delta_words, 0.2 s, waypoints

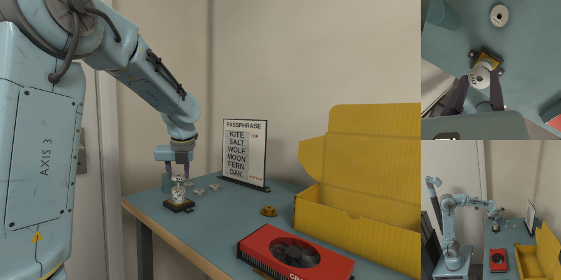R -73 175 599, 1 95 31, 100 -1 -1, 39. Base. Camera 1125, 0 12 99, 100 -1 0

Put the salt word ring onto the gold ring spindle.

R down 18 close 9 B500500500
